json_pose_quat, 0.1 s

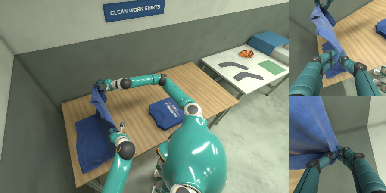R 710 -216 396, 93 10 -34, 35 -14 93, 0, tips 0 -9 146, 12 3 147, -12 4 147. L 433 47 391, 55 -51 -66, -83 -38 -40, 0, tips 0 5 146, 12 -5 147, -12 -4 147. Base. Camera 198 326 1099, 18 -62 -76, -95 -32 4
{"right": {"position": [0.710, -0.216, 0.396], "rotation": [0.345, 0.598, 0.559, 0.460], "gripper": 0.000, "thumb": [0.000, -0.009, 0.146], "index": [0.012, 0.003, 0.147], "middle": [-0.012, 0.004, 0.147]}, "left": {"position": [0.433, 0.047, 0.391], "rotation": [0.039, 0.725, -0.554, 0.408], "gripper": 0.000, "thumb": [0.000, 0.005, 0.146], "index": [0.012, -0.005, 0.147], "middle": [-0.012, -0.004, 0.147]}, "base": [0.000, 0.000, 0.000]}

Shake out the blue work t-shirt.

{"right": {"position": [0.721, -0.202, 0.396], "thumb": [0.000, 0.021, 0.128], "index": [0.012, -0.020, 0.134], "middle": [-0.012, -0.020, 0.134]}, "left": {"position": [0.444, 0.060, 0.392], "rotation": [0.038, 0.725, -0.554, 0.408], "thumb": [0.000, -0.025, 0.126], "index": [0.012, 0.018, 0.134], "middle": [-0.012, 0.020, 0.133]}, "base": [-0.010, -0.010, -0.001]}
